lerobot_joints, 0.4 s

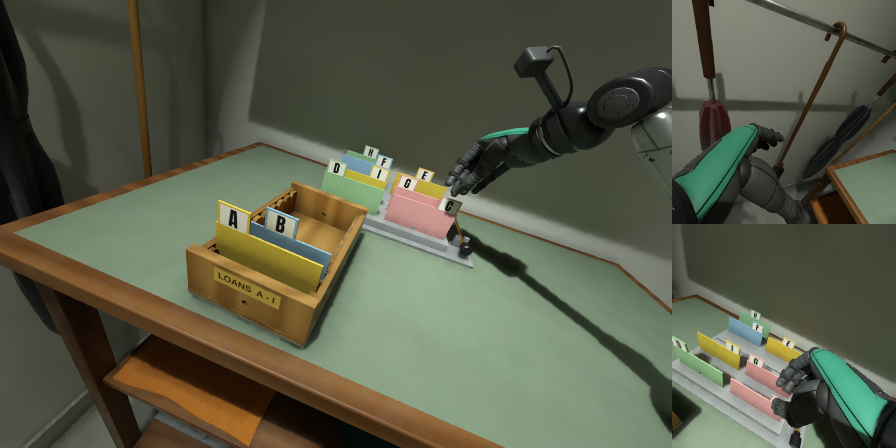R joints 144 98 -81 111 77 -87 55, 527 -483 134, 26 21 -94, 77 -64 7, 15, tips 15 32 124, 21 62 125, 4 62 125, -13 62 121, -28 64 109. L joints 118 111 -19 127 116 -89 89, 365 319 293, 51 -58 -63, -75 -67 1, 96, tips 15 12 123, 21 -106 124, 4 -106 125, -13 -107 122, -28 -104 102. Torso joints 37. Base. Head -33 9. Camera 284 -51 255, 67 -54 -51, -49 -84 24
{"right_j1.pos": 143.9, "right_j2.pos": 97.5, "right_j3.pos": -80.5, "right_j4.pos": 110.7, "right_j5.pos": 77.3, "right_j6.pos": -86.6, "right_j7.pos": 55.1, "right_grip.pos": 16, "right_thumb_x.pos": 15.1, "right_thumb_y.pos": 31.6, "right_thumb_z.pos": 124.4, "right_index_x.pos": 21.2, "right_index_y.pos": 62.2, "right_index_z.pos": 125.3, "right_middle_x.pos": 4.0, "right_middle_y.pos": 62.0, "right_middle_z.pos": 125.5, "right_ring_x.pos": -12.6, "right_ring_y.pos": 62.0, "right_ring_z.pos": 121.4, "right_little_x.pos": -27.8, "right_little_y.pos": 64.0, "right_little_z.pos": 109.5, "left_j1.pos": 117.9, "left_j2.pos": 111.3, "left_j3.pos": -19.3, "left_j4.pos": 126.5, "left_j5.pos": 116.3, "left_j6.pos": -89.1, "left_j7.pos": 89.4, "left_grip.pos": 100, "left_thumb_x.pos": 15.0, "left_thumb_y.pos": 12.0, "left_thumb_z.pos": 123.1, "left_index_x.pos": 21.1, "left_index_y.pos": -105.6, "left_index_z.pos": 124.2, "left_middle_x.pos": 4.0, "left_middle_y.pos": -106.2, "left_middle_z.pos": 125.3, "left_ring_x.pos": -12.6, "left_ring_y.pos": -106.9, "left_ring_z.pos": 121.5, "left_little_x.pos": -28.1, "left_little_y.pos": -104.4, "left_little_z.pos": 102.2, "t1.pos": 36.9, "forward.pos": 0.0, "left.pos": 0.0, "turn_left.pos": 0.0, "pan.pos": -32.9, "tilt.pos": 8.5}

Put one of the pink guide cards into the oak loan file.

{"right_j1.pos": 145.4, "right_j2.pos": 97.9, "right_j3.pos": -82.3, "right_j4.pos": 110.2, "right_j5.pos": 76.9, "right_j6.pos": -85.9, "right_j7.pos": 54.3, "right_grip.pos": 16, "right_thumb_x.pos": 15.2, "right_thumb_y.pos": 31.1, "right_thumb_z.pos": 124.1, "right_index_x.pos": 21.2, "right_index_y.pos": 62.2, "right_index_z.pos": 125.3, "right_middle_x.pos": 4.0, "right_middle_y.pos": 62.2, "right_middle_z.pos": 125.6, "right_ring_x.pos": -12.6, "right_ring_y.pos": 62.7, "right_ring_z.pos": 122.2, "right_little_x.pos": -27.8, "right_little_y.pos": 64.0, "right_little_z.pos": 109.4, "left_j1.pos": 117.8, "left_j2.pos": 111.2, "left_j3.pos": -19.2, "left_j4.pos": 126.5, "left_j5.pos": 116.3, "left_j6.pos": -89.1, "left_j7.pos": 89.5, "left_grip.pos": 100, "left_thumb_x.pos": 15.0, "left_thumb_y.pos": 12.0, "left_thumb_z.pos": 123.1, "left_index_x.pos": 21.1, "left_index_y.pos": -105.6, "left_index_z.pos": 124.2, "left_middle_x.pos": 4.0, "left_middle_y.pos": -106.2, "left_middle_z.pos": 125.3, "left_ring_x.pos": -12.6, "left_ring_y.pos": -106.9, "left_ring_z.pos": 121.5, "left_little_x.pos": -28.1, "left_little_y.pos": -104.4, "left_little_z.pos": 102.2, "t1.pos": 37.3, "forward.pos": -0.2, "left.pos": 0.0, "turn_left.pos": 0.0, "pan.pos": -32.8, "tilt.pos": 8.5}
